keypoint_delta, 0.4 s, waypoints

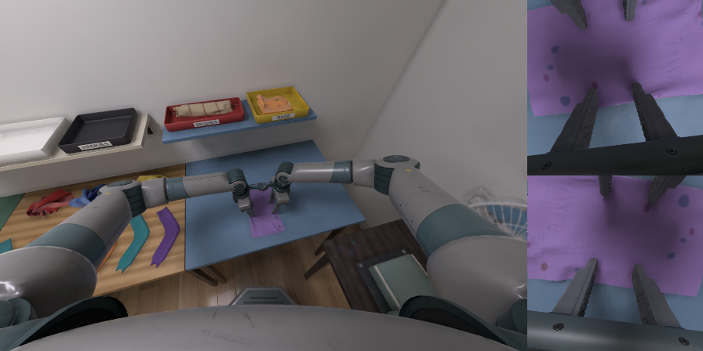R 45 786 418, -17 99 -4, -20 1 98, 49. L -60 784 400, 17 99 3, 19 0 -98, 48. Base. Head 0 52. Camera 807, 0 79 62, 100 0 0

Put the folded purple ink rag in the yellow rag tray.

R500507500499500504501500496 L500506500500500500500500500 B500500500 E500500
